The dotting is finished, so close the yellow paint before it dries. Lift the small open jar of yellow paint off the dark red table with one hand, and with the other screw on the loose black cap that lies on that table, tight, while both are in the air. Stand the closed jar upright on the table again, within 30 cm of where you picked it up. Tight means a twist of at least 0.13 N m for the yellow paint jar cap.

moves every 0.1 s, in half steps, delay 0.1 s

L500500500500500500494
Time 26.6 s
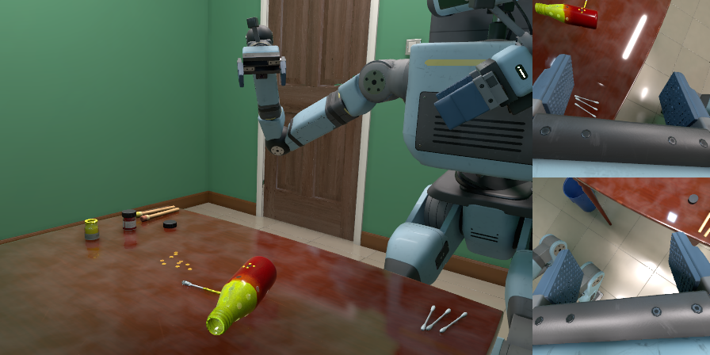C513 R499505540506559419400506497094e515557637 L560512404425557534536493593094e678540389

R496502495502502499500 L496502502501502502500
R488508488504504498497 L492504502503502505489
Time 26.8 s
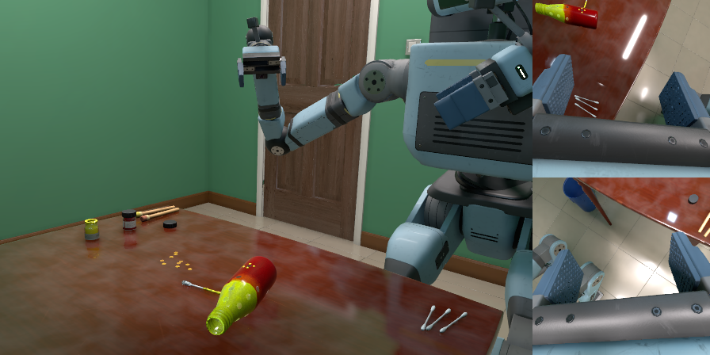C513 R499506540506559420400506498094e514556637 L560512405425556534537493593088e678541389

R472518473505508497500 L484510503507504510500
R457528460509512496500 L474516505511510515494
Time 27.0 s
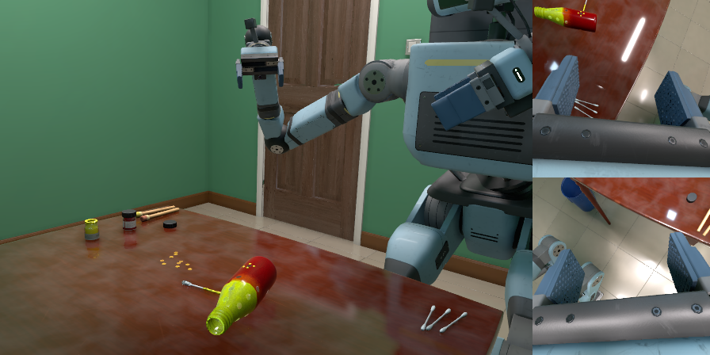C513 R496507537504561421400507501091e513554638 L558513405423553537538492592083e678543390

R443536447511514495500 L463520506514512520500
R434540438515518493497 L459524506515514524495
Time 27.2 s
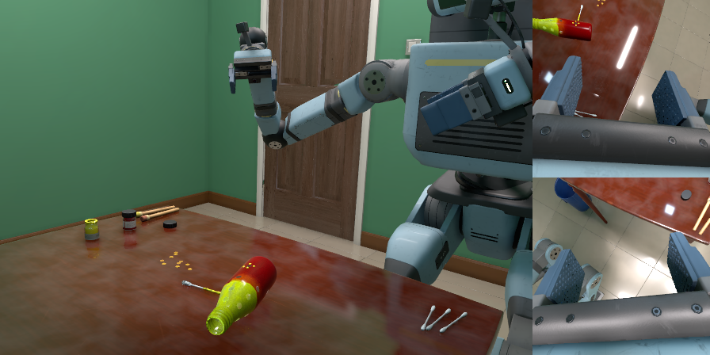C513 R490511531501564423401509506091e510548639 L554515406422545543543490590077e675547392

R431542433515520493500 L457524507516514526500
R431542433515520493500 L458524509516514526500
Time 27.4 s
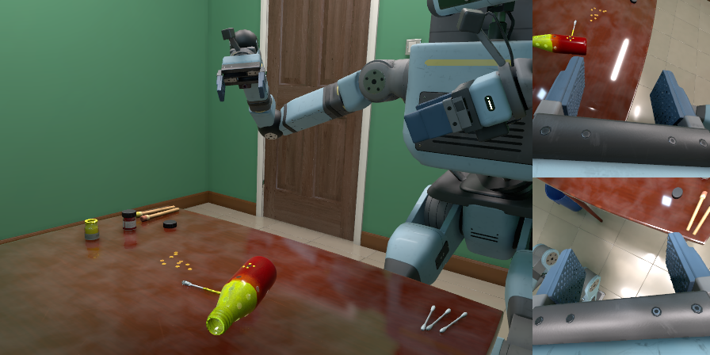C513 R482516523498569427402512514088e505537639 L549518406420535550549490586072e671553396

R442536445511516495500 L464520508514510520494
R460524466505512497500 L478514504509506514500
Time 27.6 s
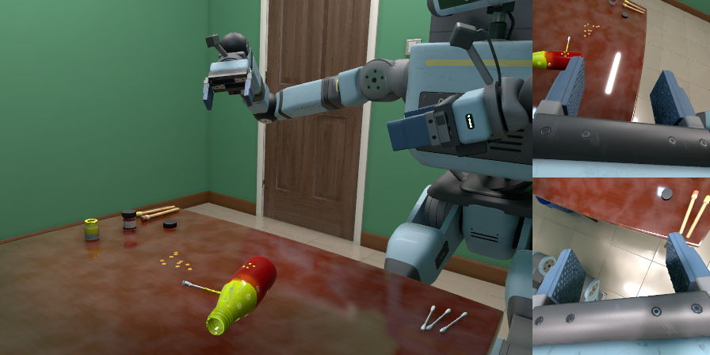C513 R476521517495572431403513521088e501523640 L545520407420525555554489583066e667558400

R474514481504510498500e487446495 L486506502505504511500
R476512482504508500497e484494481 L488506503506504508500
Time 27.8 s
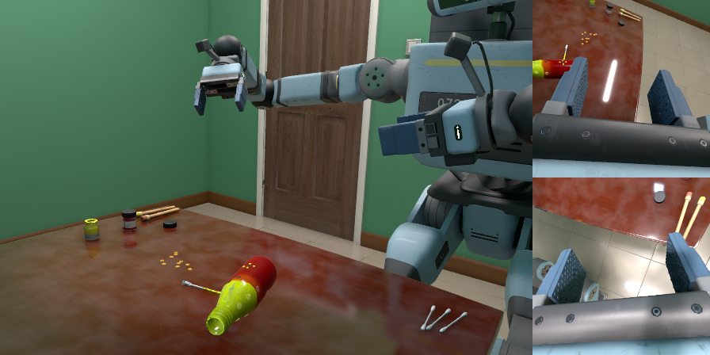C513 R473522515493574433404513524088e499516639 L543521407420520557556490582066e666560401

R477512480504506500497e481536465 L486508502505504506500
R479514479504506498497e482552457 L486508502505504506500
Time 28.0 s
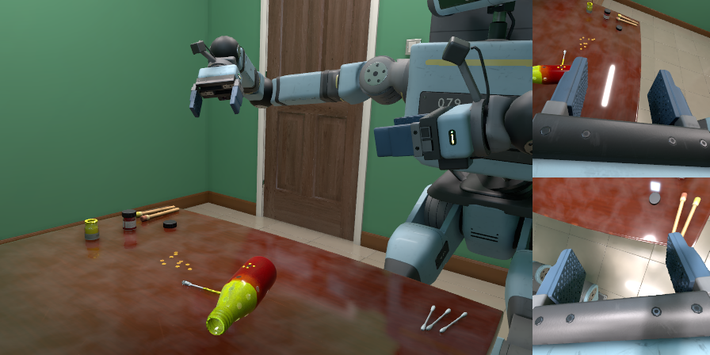C513 R470524512492575434405513527085e497520635 L542522407421517559558489581066e664561403

R477516480504506498500 L488508503504504509495
R462524465507512497500 L478514504509508514500
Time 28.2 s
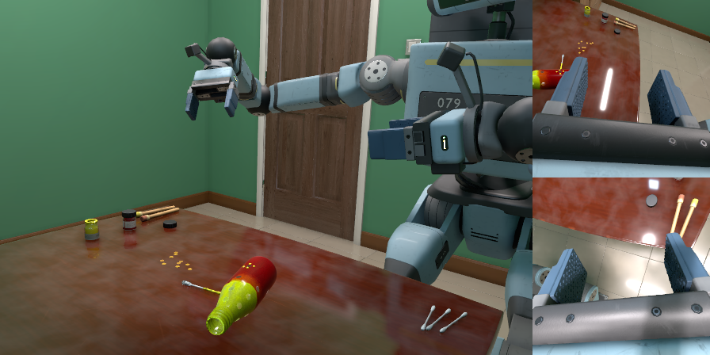C513 R468525510491576435405513529085e496525631 L540523408421514560559490580066e662562405

R441536444511518495500 L463520506515512522489
R429546432514522496500 L456526505516512526500
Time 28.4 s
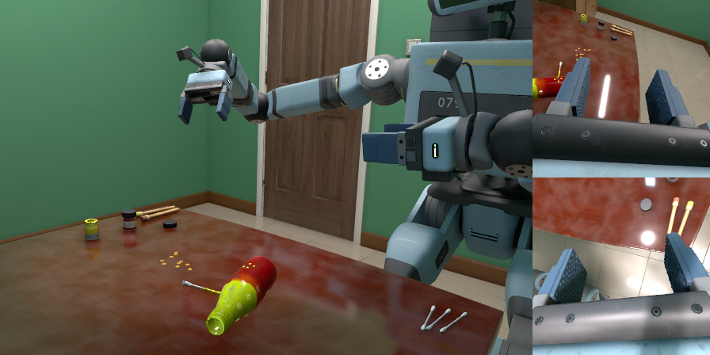C513 R462529504488579439408514536085e492533620 L537525408423504564564491577055e657565409

R429546432514522496496 L459526506516512526495
R431542433512522497500 L461520507517512527500
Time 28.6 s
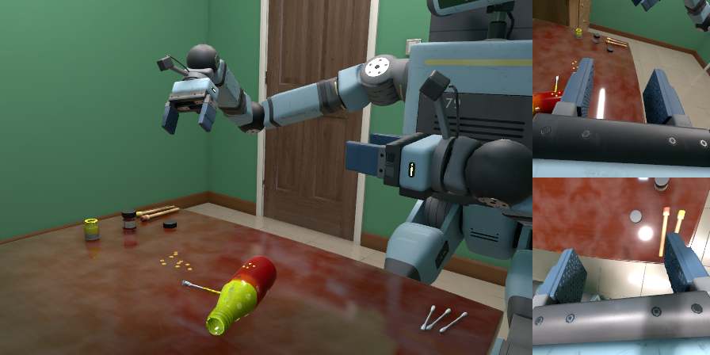C513 R454534496485582445411513544081e489538608 L532528409427492568568493573050e651568414

R429544433513524499500 L460522508517512527500
R428544434513524499500 L461524507515512524500
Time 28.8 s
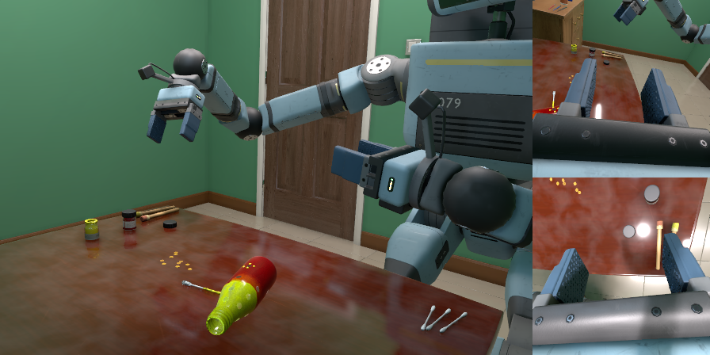C513 R446539489481585451416512553081e487540597 L527530410432480570572496569050e645569420

R428544434511524499496 L467520504514510520500
R431544437511524499500 L478512504509506515500
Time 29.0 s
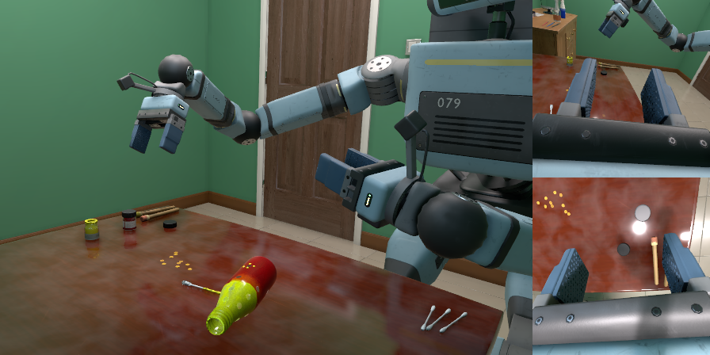C513 R438544481477587456421510560077e486541586 L524532410437471572575498566050e639568424

R435544440511524499500 L486508504507504510500
R440542446510526502500 L494504501
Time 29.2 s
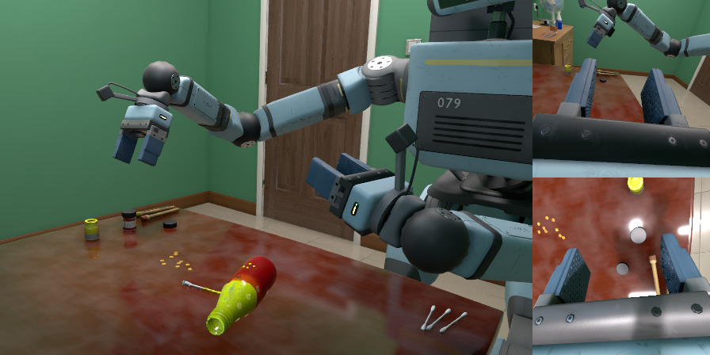C513 R431549474474589462427508568077e486541576 L522533411439466572576500565050e636568426

R442542452510526502500
R450540459509522500500
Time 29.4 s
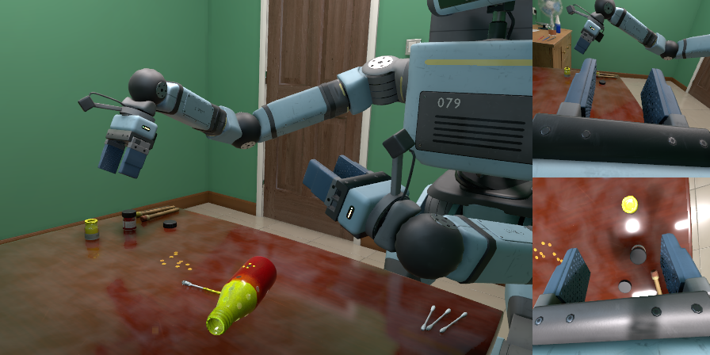C513 R425553468471590469434504575077e486540566 L522534410439466572576500565050e635567426

R460536466507520501497
R472526478505514502497
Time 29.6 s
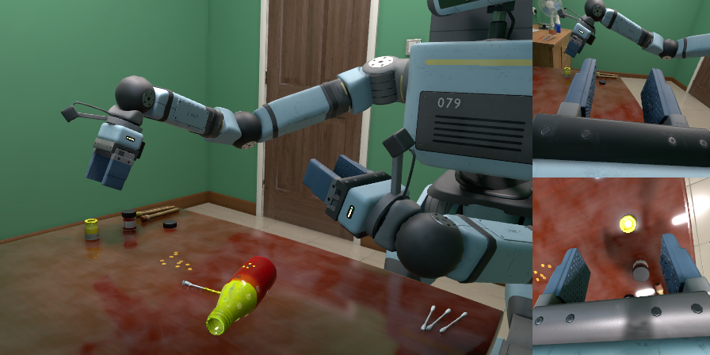C513 R421557464469591474439502579074e487539559 L522534410439466572576500565050e635567426

R481516487503510503500
R489510496
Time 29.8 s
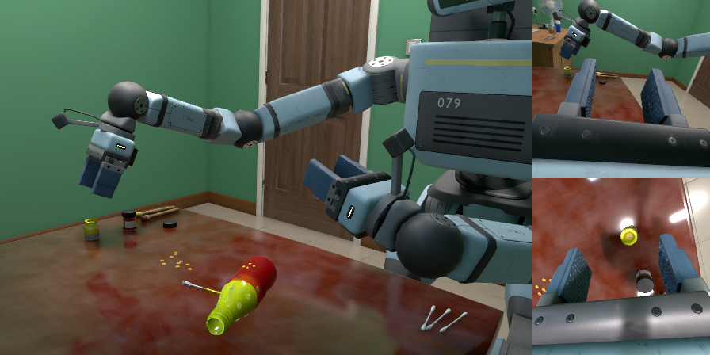C513 R419559462467591477442500582074e487538555 L522534410439466572576500565050e636568426

L498500501
R500500500
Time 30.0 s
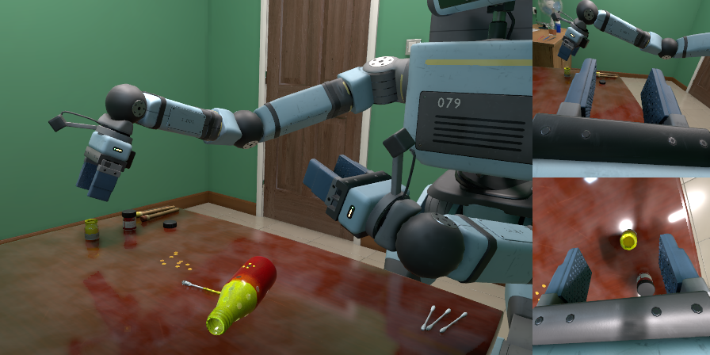C513 R418560462466591477443500582074e488538555 L522534410439466572576500565050e635567426

hold
R500500500500500500480
R496506500
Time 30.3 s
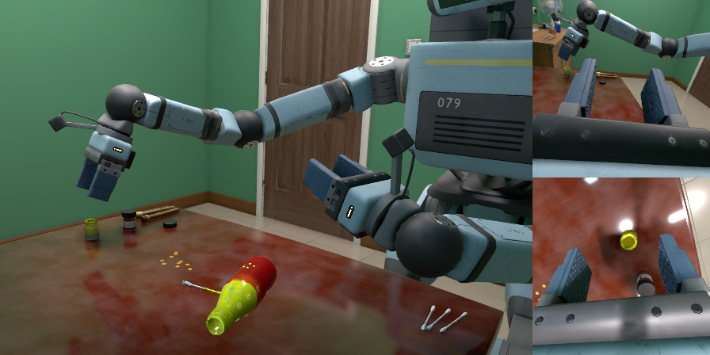C513 R418559462466591477443500582074e488538555 L522534410439466572576500565050e635567426

R494512501500500500472
R493520499
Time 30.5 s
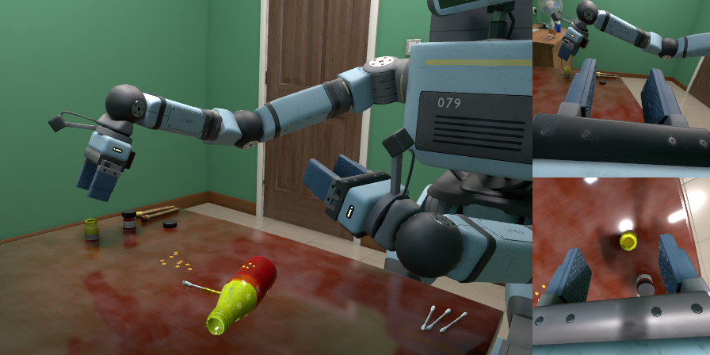C513 R418560462466591477443500582057e488538555 L522534410439466572576500565050e635567426

R488528499500500500497
R486534498
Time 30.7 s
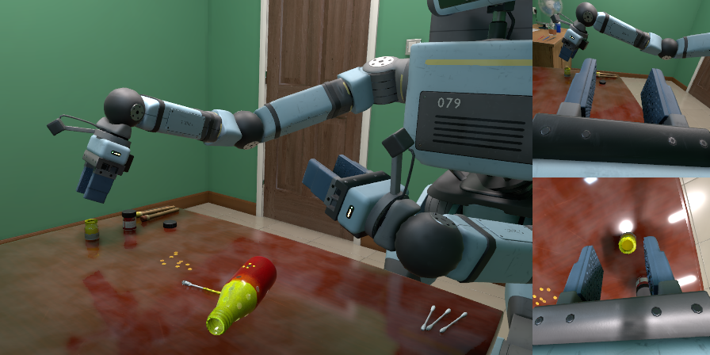C513 R417563462466591477443500582044e488539554 L522534410439466572576500565050e635567426

R488536499
R493536499
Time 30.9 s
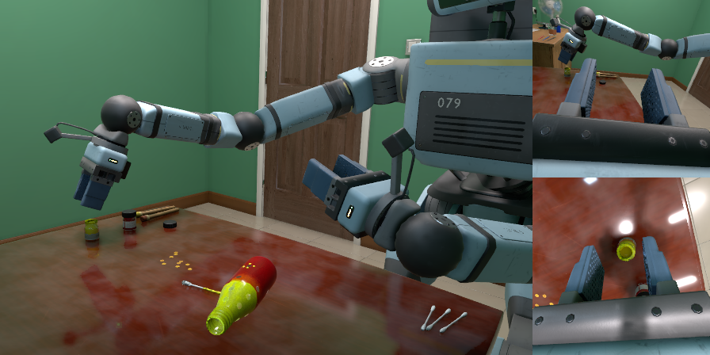C513 R415567462466591477443500582044e489540553 L522534410439466572576500565050e635567426

R495532498
R497528499e506514493
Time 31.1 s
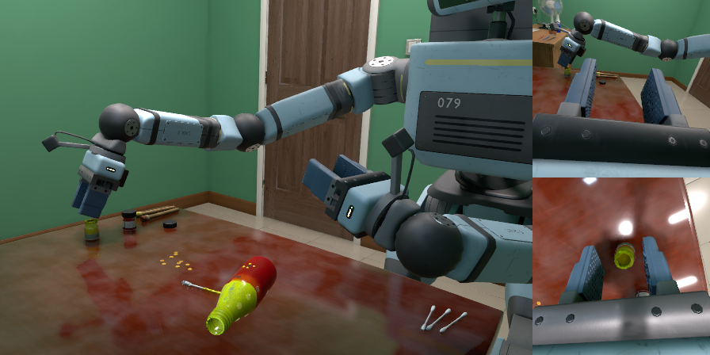C513 R414571462466591477443500582044e489540552 L522534410439466572576500565050e635567426

R500524500e505514496
R500518500e503510497
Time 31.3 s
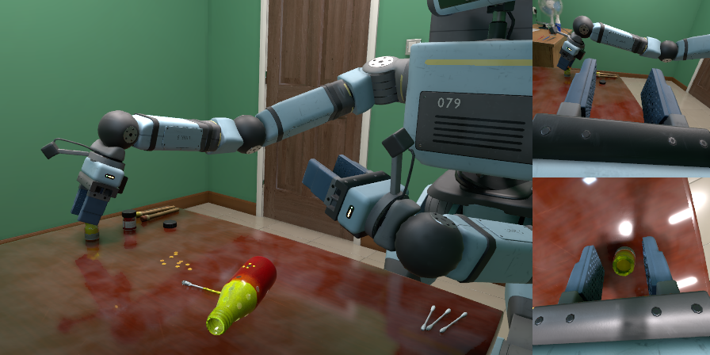C513 R414574462467591477443500582044e490542552 L522534410439466572576500565050e635568426

R497510499
hold
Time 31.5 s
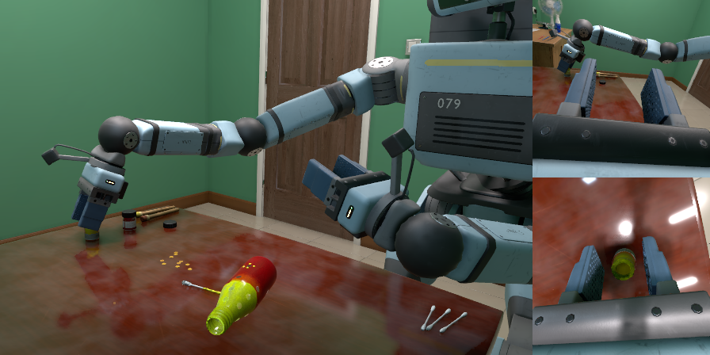C513 R414575461466591477443500582044e490543551 L522534410439466572576500565050e635568426

R500502500
R500500500500500500476
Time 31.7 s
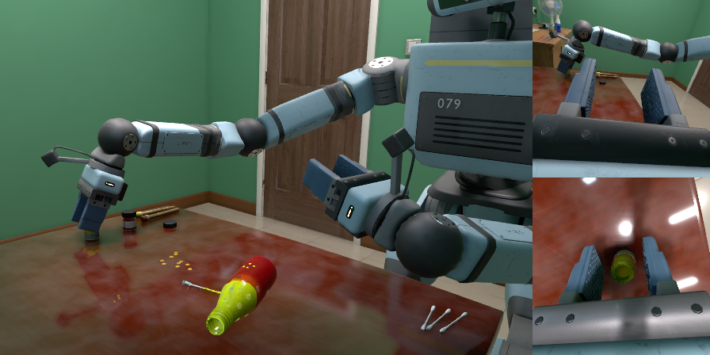C513 R414576461466591477443500582044e490543551 L522534410439466572576500565050e635568426

hold
hold
hold
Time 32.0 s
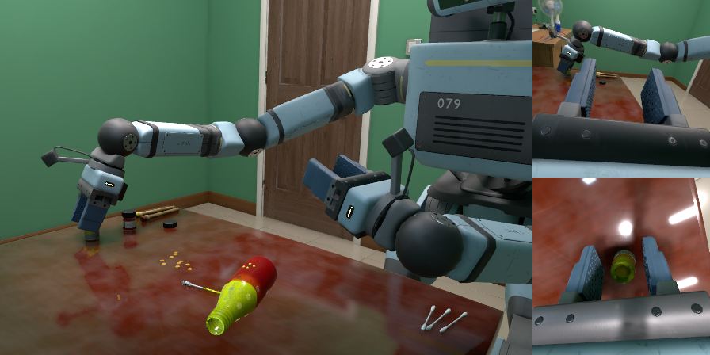C513 R414576461466591477443500582025e490543551 L522534410439466572576500565050e635568426

hold
hold
R500494500500500500496
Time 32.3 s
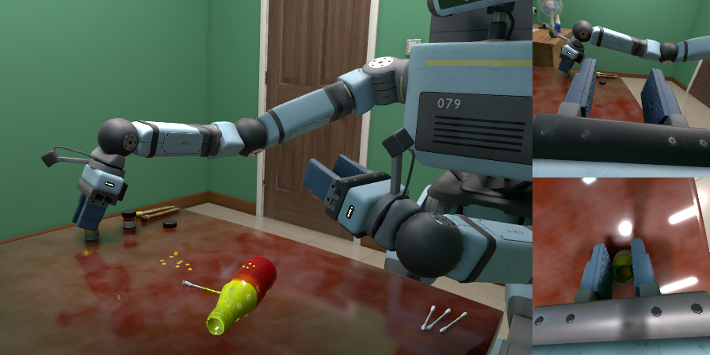C513 R414576461466591477443500582023e490543551 L522534410439466572576500565050e635568426

R500486500
R502472499
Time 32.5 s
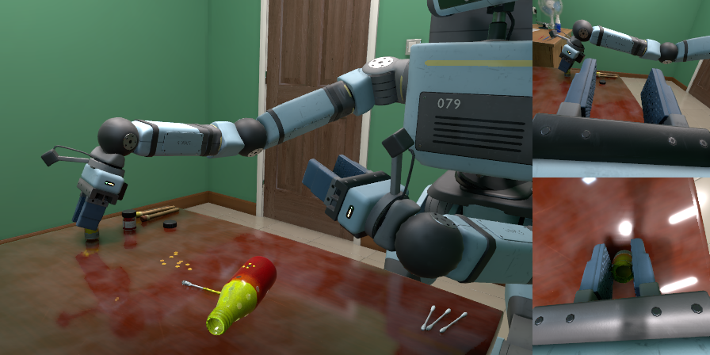C513 R414575461466591477443500582023e490542551 L522534410439466572576500565050e635568426

R507460497
R521456493
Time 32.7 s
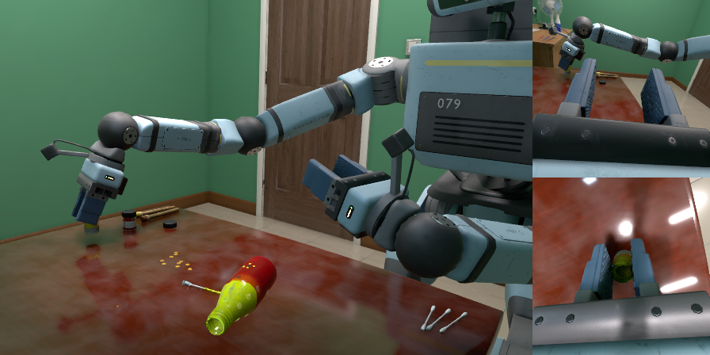C513 R415570461466591477443500582023e489541552 L522534410439466572576500565050e635568426

R535456486500498500500
R552460478500496500500
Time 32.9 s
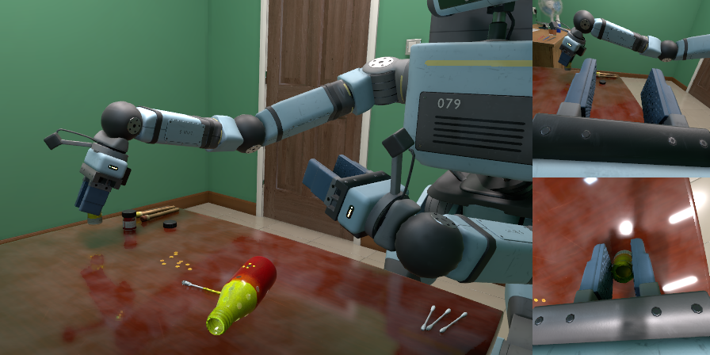C513 R418565460466591476442500582023e489540552 L522534410439466572576500565050e635568426

R566464472501496497500
R575468467501496497500
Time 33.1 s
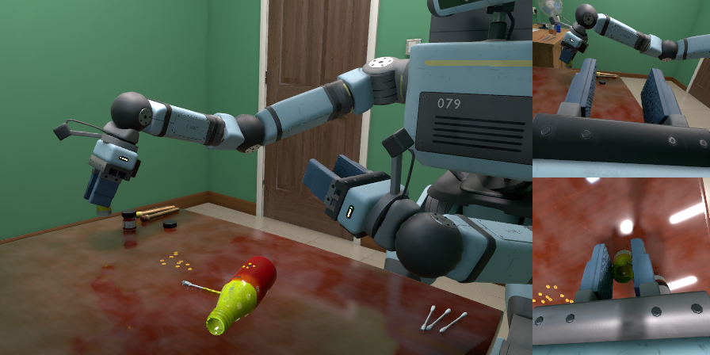C513 R426561457467591476441500581023e489541553 L522534410439466572576500565050e635568426

R579468466500496500500
R579470466500494500500
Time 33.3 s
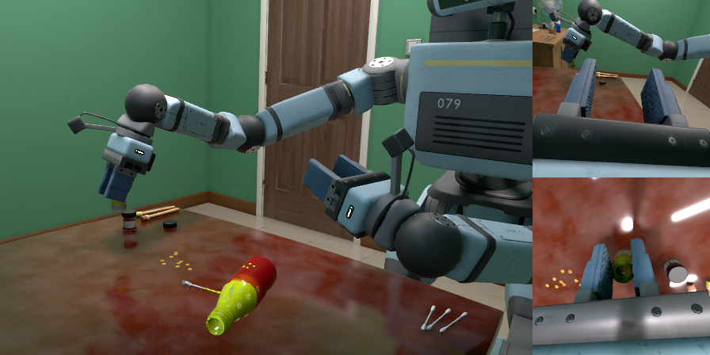C513 R434557453467591476440500580023e489541553 L522534410439466572576500565050e635568426

R579468466
R578468464500496500500e510506478
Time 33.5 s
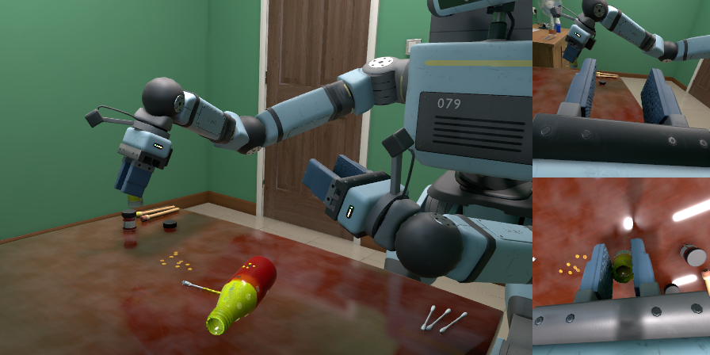C513 R443554449468591475438500579023e490541551 L522534410439466572576500565050e635568426

R579468466500494500500e511508475
R579470466
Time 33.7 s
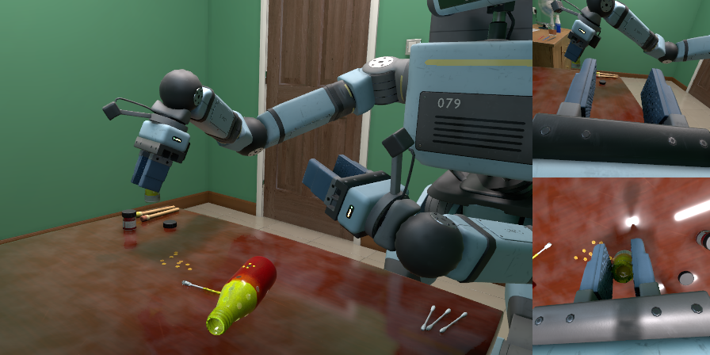C513 R452550446468591474437500577023e491542549 L522534410439466572576500565050e635568426

R577468466500496500500
R579468466500494500500
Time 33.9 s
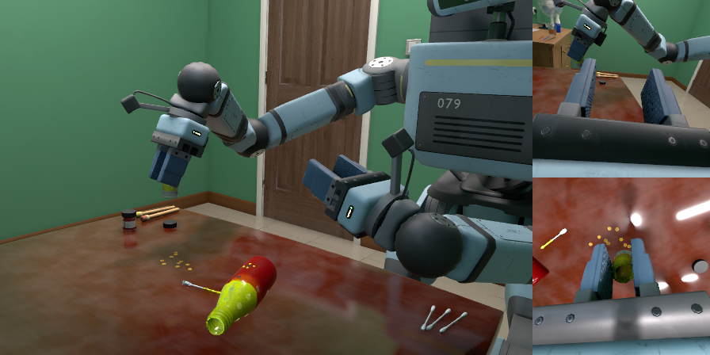C513 R461547442468591474436500577023e492542546 L521534410439466572576500565050e635568426

R579468466
R578468464501496497500e505482469
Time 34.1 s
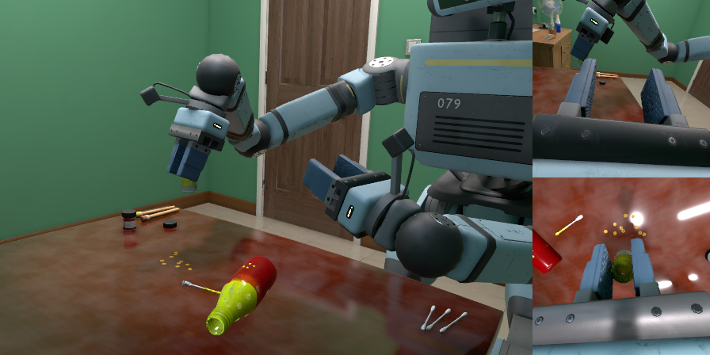C513 R470543438469591473434500575023e493542542 L522534410439466572576500565050e635568426

R579468466501494497500e501472469
R578466468500496500500e506478466 L496500506
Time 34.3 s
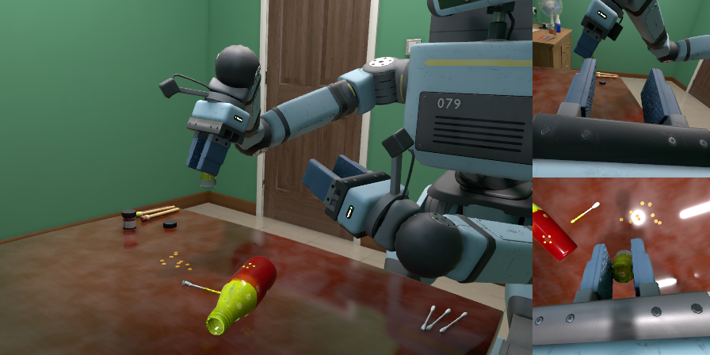C513 R479540435470591473433500574023e493538538 L522534410439466572576500565050e635568426

R579466466500496500500e509476463 L491498513500500500497
R579468466500496500500e504462465 L481498522
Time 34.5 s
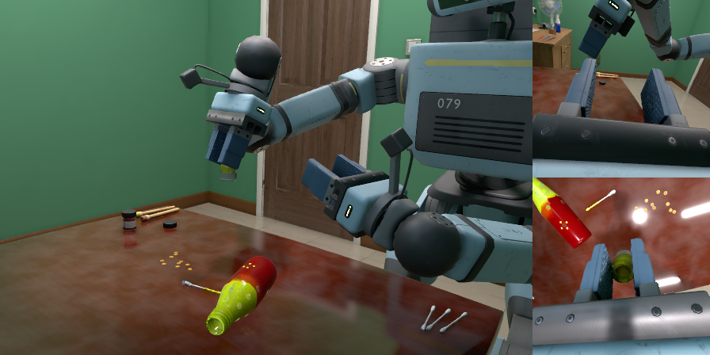C513 R488536431470591472432500573023e494536534 L520533412439466572576500565050e635568426

R577470466500494500500e502456466 L473498532
R568472471 L470498536
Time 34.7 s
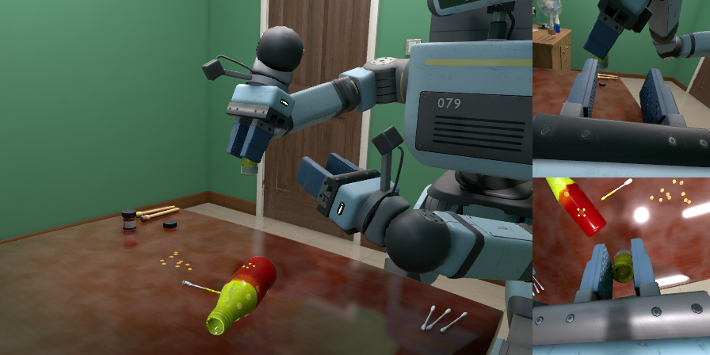C513 R496533427470591472430499572023e494531530 L518533415439466572576500565047e633567428

R559476475499496498500 L472498535
R542482481 L479500525
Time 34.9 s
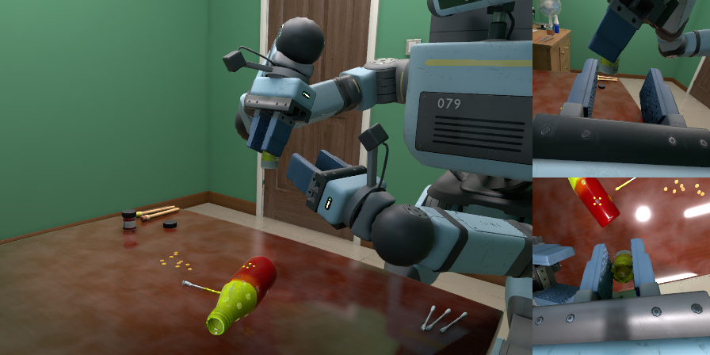C513 R503530424471591471429500571023e496529526 L514533419439466572576500565047e631567430

R525488488e503484488 L486500517
R511496495e498486496
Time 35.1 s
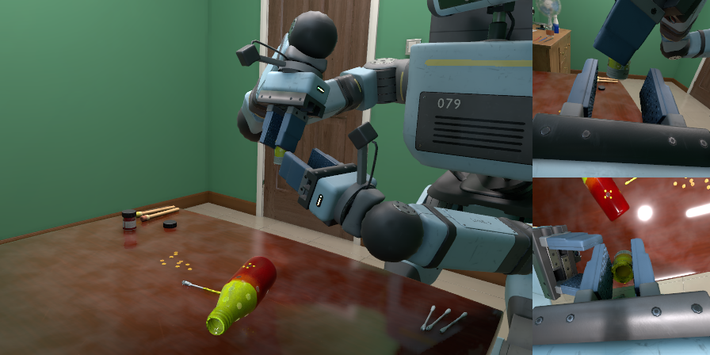C513 R506528423471591471429500571023e497528525 L513533421439466572576500565047e629567431

Re498494501
R500500500
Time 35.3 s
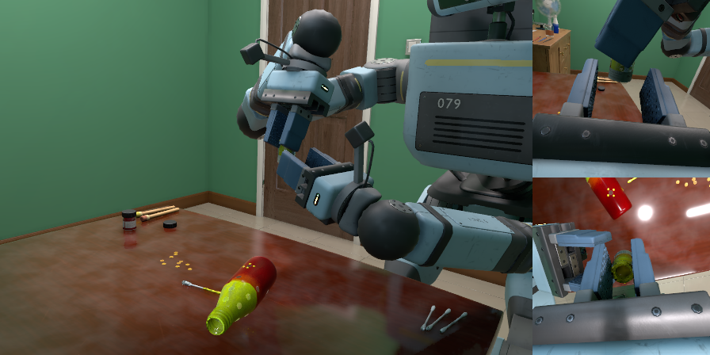C513 R507528423471591471429500570023e497527525 L513533421439466572576500565047e629567431

hold
hold
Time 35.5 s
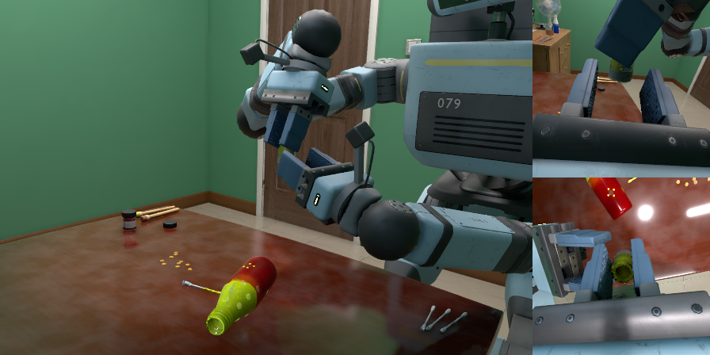C513 R507528423472591471429500570023e497527525 L513533421439466572576500565047e629566431

hold
hold
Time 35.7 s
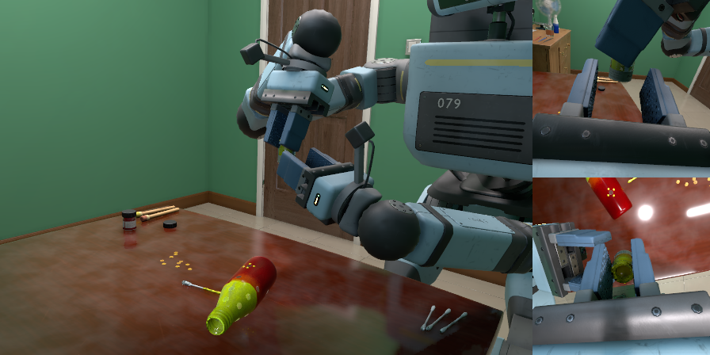C513 R507528423472591471429500570023e497527525 L513533421439466572576500565047e629567431

hold
hold
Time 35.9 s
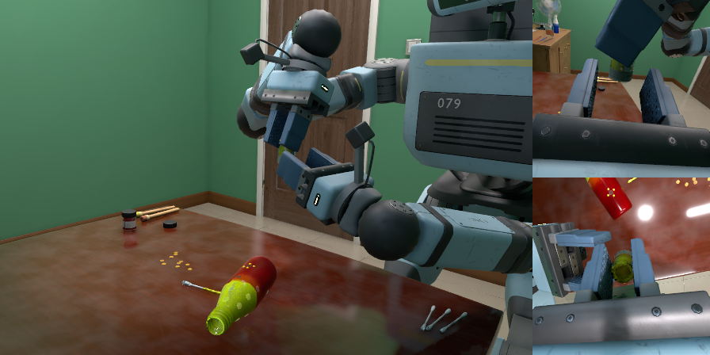C513 R507528423471591471429500570023e497527525 L513533421439466572576500565047e629567431

L497500503500500500497
L493502508500500500495
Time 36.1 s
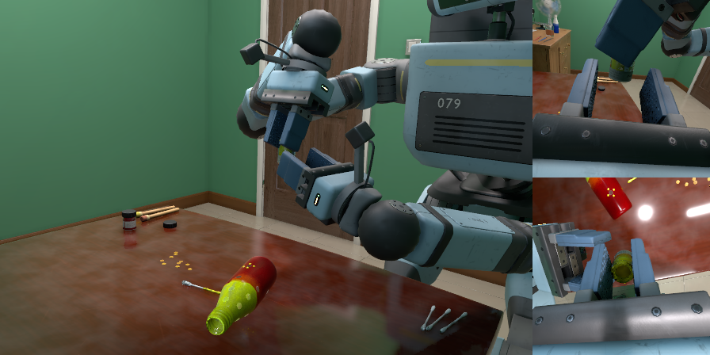C513 R507528423471591471429500570023e497527525 L512533421439466572576500565047e629566431

L489502514
L485502520
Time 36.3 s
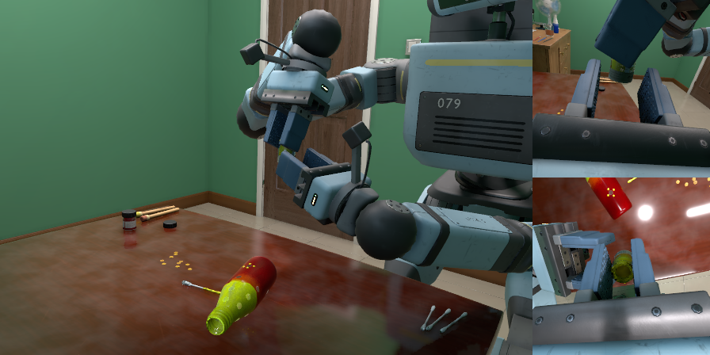C513 R507528423471591471429500570023e497527525 L511533423439466572576500565042e628566432

L483504521
L483504521
